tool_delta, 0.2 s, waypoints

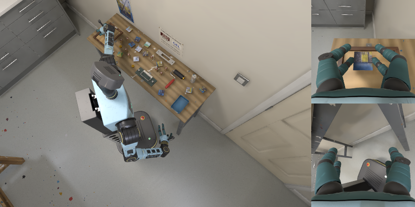R -1 1633 307, 6 54 84, 55 69 -48, 112, tips 19 -66 131, 19 66 131, -19 66 131, -19 -66 131. L -566 1420 1199, -57 63 53, 68 0 73, 53, tips 19 34 131, 19 -35 131, -19 -30 131, -19 30 131. Base. Camera 2324, -5 95 32, 100 5 0

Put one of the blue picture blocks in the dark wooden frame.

R500500500500500500500t500500500i500500500m500500500r500500500 L500500499500500500501t500500500i500500500m500514497r500486497 B519462500
